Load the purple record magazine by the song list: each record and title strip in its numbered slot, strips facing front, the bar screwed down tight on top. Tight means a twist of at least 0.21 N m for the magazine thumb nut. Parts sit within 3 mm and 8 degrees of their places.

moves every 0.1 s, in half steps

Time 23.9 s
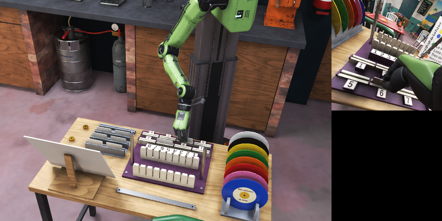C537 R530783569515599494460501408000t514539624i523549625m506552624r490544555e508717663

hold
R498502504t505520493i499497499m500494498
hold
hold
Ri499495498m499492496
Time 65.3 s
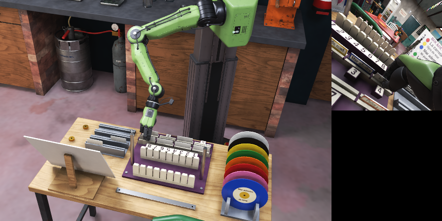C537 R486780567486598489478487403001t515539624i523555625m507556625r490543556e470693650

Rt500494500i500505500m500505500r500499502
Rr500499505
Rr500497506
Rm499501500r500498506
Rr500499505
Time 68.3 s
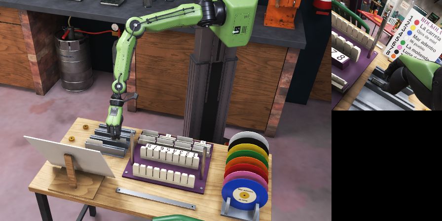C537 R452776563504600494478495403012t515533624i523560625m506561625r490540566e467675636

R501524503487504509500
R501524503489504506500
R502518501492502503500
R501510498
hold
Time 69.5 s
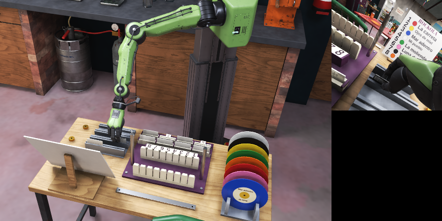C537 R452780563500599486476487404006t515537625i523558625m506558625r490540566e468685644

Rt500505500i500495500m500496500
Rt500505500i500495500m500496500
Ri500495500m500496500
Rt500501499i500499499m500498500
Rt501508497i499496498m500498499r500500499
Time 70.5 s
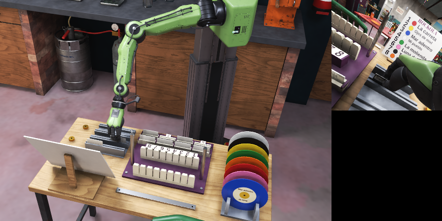C537 R452779563501599487476488404000t515542624i524553626m506554625r490540563e467682642

R498472499515492487500i498491496r500500497
R517474488511490485500
R552480474505490489500t502517493r500501497
R585486465
R608488467497496501500
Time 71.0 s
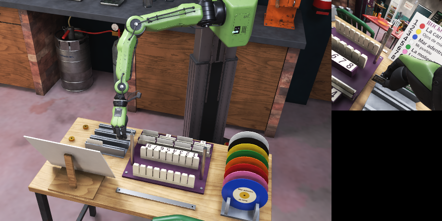C537 R462773558511599496482498402000t515541624i524553625m506554625r490541558e468671632

R620488475493496506500r500501498
R625486488490498506500
R625484508489500506500
R621482528490500506500r500502499
R605488549492502507500
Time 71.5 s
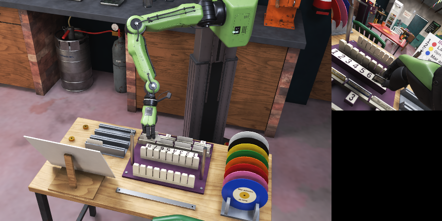C537 R495769558505599488484489402000t515541624i524553625m506554625r490542556e468672632

R585504564496506505500
R563520569499508502500
R539532563504510500500
R522538543504508500500
R509536522
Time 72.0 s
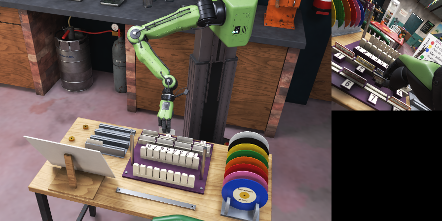C537 R509773573501599488478489403000t515541624i524553625m506554625r490544555e471696653

R503526508503502499500
R501512503
R500504500500500500500
R500500500
hold
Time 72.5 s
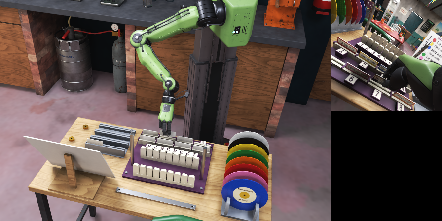C537 R510778575501599489476490403000t515541624i524553625m506554625r490544555e473701657

R500502500500502500500
R499506502500504500500
R501510503500506500500
R502510501500506500500
R502512501500504500500
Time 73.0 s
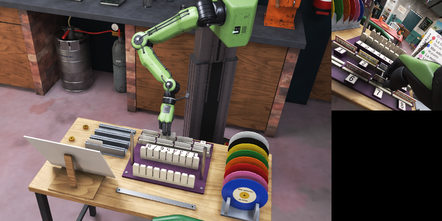C537 R510779575501599489473490404000t515541624i524553625m506554625r490544555e475705659

R500512500500502500500
R500510500500502500500
R500510500
R502510501
R502506501500500500500
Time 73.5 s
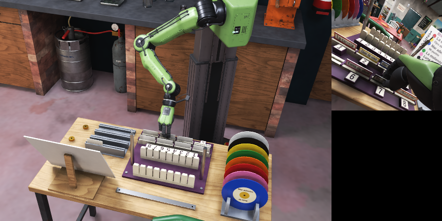C537 R510783575501599490471491405000t515541624i524553625m506554625r490544555e478709661

hold
hold
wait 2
R498502499
hold
hold
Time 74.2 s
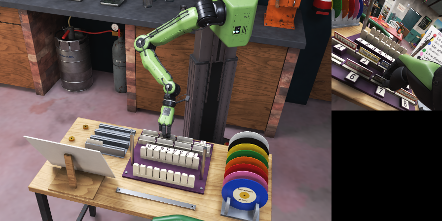C537 R510783575501599490472491405000t515541624i524553625m506554625r490544555e478709661

Rt502513495i498493497m500495497
Rt501504499i499498499m500498499
Rt500499500i500501500m500501500
Rt500498500i500502500m500502500
Rt500497500i500503500m500503500
Rt500496500i500504500m500504500
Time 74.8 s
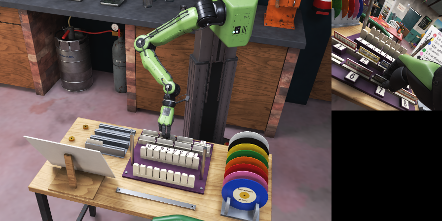C537 R510783575501600490471491405001t515539625i524555625m506556625r490544555e478709661

Rt500494500i500506500m500506500r500498504
Ri500504500m500503501r500499505
Rr500499505
Rr500499506
hold
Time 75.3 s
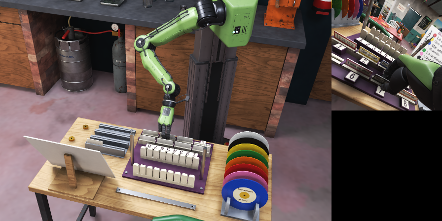C537 R510783575501600490471491405012t515533624i524560625m506561626r490542561e478710661

Rr500499504
R502496501r500499503
R502482501
R498466499499500502500
R484456486497498501500
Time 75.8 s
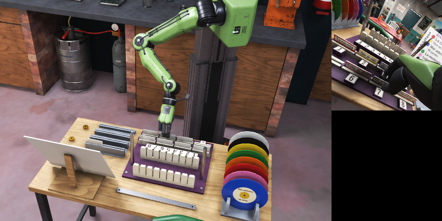C537 R510779575501599490471490405012t515533624i524560625m506561626r490540566e475705659

R468456469496496500500
R446464450494494499500
R427476435496494498500
R409488431498494495500
R394492435501494494500
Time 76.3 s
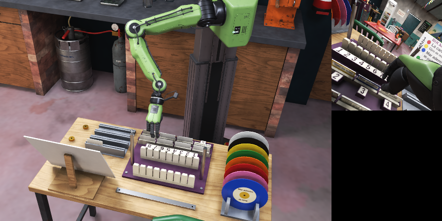C537 R494771561503599486476487404012t515533624i524560625m506561626r490540566e467679639

R384490446501494494500
R379484456501496494500
R378478469502496492500
R377470480500496491500
R378460491499498493500
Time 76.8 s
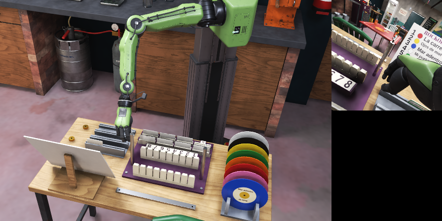C537 R461766550511599488480490403012t515533624i524560625m506561626r490540566e468671631

R384450503498500495500
R393446512495500496500
R404446517495502497500
R420452520496502498500
R436456519496502500500
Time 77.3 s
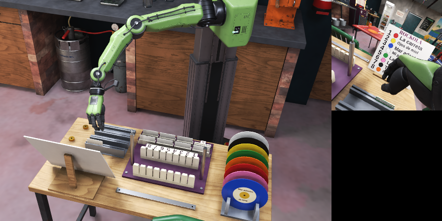C537 R434753552516598485479488403012t515533624i524560625m506561626r490540566e468672632

R453466515
R468476512497502501500
R484486506
R495496502
hold
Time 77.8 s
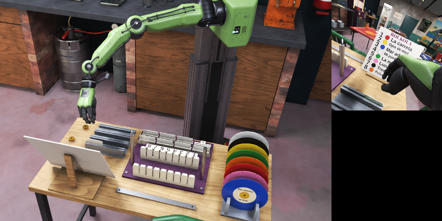C537 R426747555515597482478486403012t515533624i524560625m506561626r490540566e468672632

hold
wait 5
R503502499
R503514499e501512498
R500530500e500530500
R497544501e500542500
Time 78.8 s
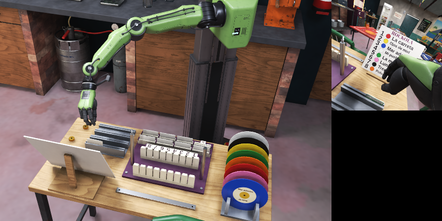C537 R426749555515597482478486403012t515533624i524560625m506561626r490540566e468675632

R498552499e499546502
R501554498e499548502
R501548498e500544500
R498544499e500544500
R498544499e500542500
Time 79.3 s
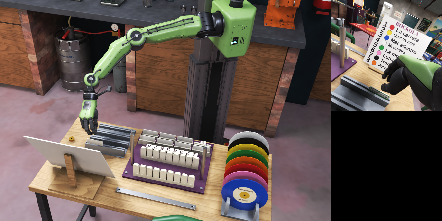C537 R426764555515597482478486404012t515533624i524560625m506561626r490540566e468688632

R498544499e500542500
R498538499e502540496
R498524499e500530496
hold
hold
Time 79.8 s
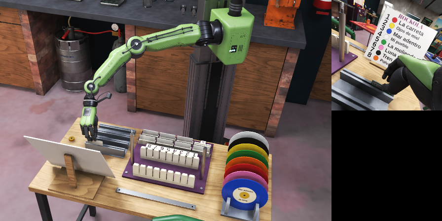C537 R426772555515597482478486403012t515533624i524560625m506561626r490540566e468697632

hold
hold
hold
R500508500499502502500
R500516500500504504500
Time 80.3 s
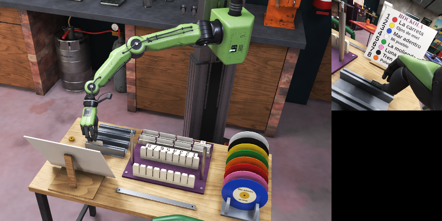C537 R426773555515597482478486404012t515533624i524560625m506561626r490540566e468697632

R500522500499506506500
R502524501497506505500
R502522501497504505500
R501516503498504504500
R500508500499502502500
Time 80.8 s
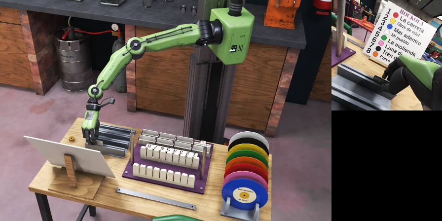C537 R426778555509598480474483405012t515533624i524560625m506561626r490540566e468700634

hold
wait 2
Rt500505500i500495500m500495500
hold
Rt500505500i500495500m500494500
Rt500505500i499495500m500494500
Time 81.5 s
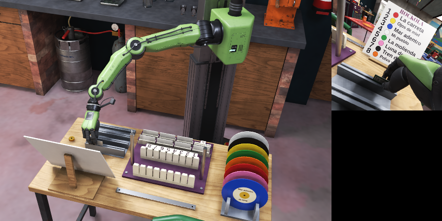C537 R426779555509598480474483405003t515537625i524555625m506556626r490540566e468700634

Rt500505500i500495500m500495500
Rt500502500i500497500m500498499
Rt501507497i499498498m500497497r500500499
Rt502514494i498495497m500494496r500500497
Rt502518493i498493497m500492496
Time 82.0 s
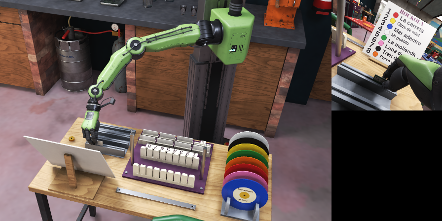C537 R426778555509598480474483405000t515539625i524553625m506553625r490540566e468700634

Rr500500497
R500490500501498498500i498493497r500500497
R498474499503494495500
R510464498503490488500r500500497
R531466495504484482500
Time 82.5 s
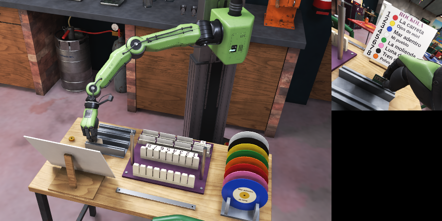C537 R426775555512598481476485404000t515541624i523553625m507553625r490540561e468698632

R560474490507478477500r500501497
R587482488508474473500
R608490487507470470500
R619492487506470469500r500501498
R622494489505472471500
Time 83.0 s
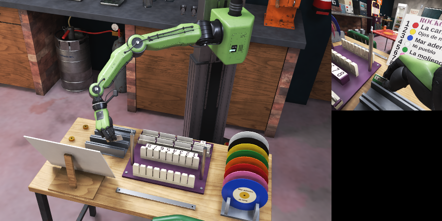C537 R451770552540591495499495400000t515541624i523553625m507553625r490541558e469694629

R624494490504474473500
R625496488500476476500r500501499
R625496488499480479500
R624496485495484482500
R626496482493488488500
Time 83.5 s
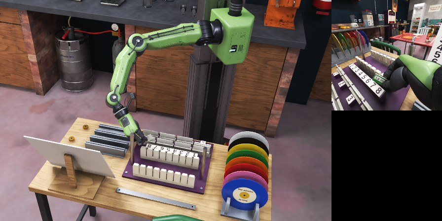C537 R482768550557582505517494402000t515541624i523553625m507553625r490543556e469692627

R626498477487496494500
R622500476482502500500
R613502480480508506500
R597502486481514509500
R584502491481518511500
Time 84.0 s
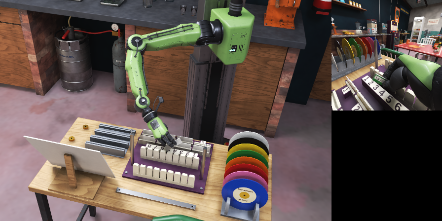C537 R515768544558582494518481403000t515541624i523553625m507553625r490543556e469695629

R575502500481522513500
R568498510480524515500
R560496522482524516500
R555496533483526517500
R556496542487530518500
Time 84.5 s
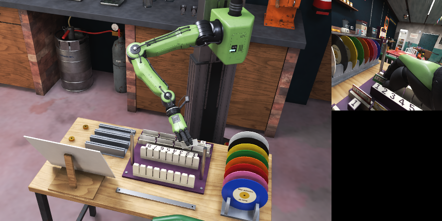C537 R535768547540585467499464407000t515541624i523553625m507553625r490543556e470712639

R551496546491532518500
R547500546500530518500
R544504543509526518500i499494498m498492496
R546516539523524517500
R543526536533518513500
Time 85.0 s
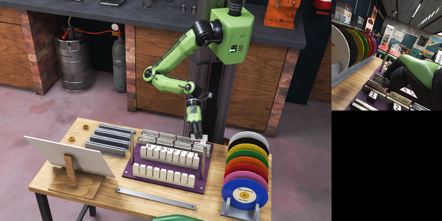C537 R545768558518590461482464408000t515541624i524553625m506553625r490543556e495753652

R535532530533512509500
R523534522531506506500
R511534514522504501500
R506530507512502499500
R501518503
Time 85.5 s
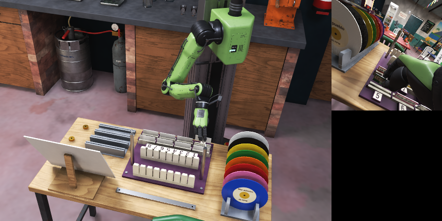C537 R552777565510598484475487404000t515541624i524554625m505552625r490543556e515765652

hold
hold
hold
R500504500
R500508500498500499500
R502510501497498496500
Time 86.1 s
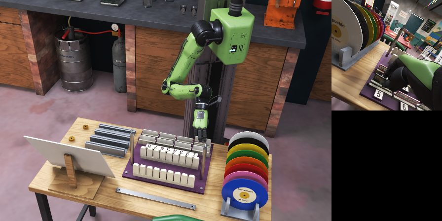C537 R552779565510598485475487404000t515541624i524554625m505552625r490543556e514765653

R501510503
R499510502
R500512500499500497500
R501512498
R500512500t501515494i498492497m500493496
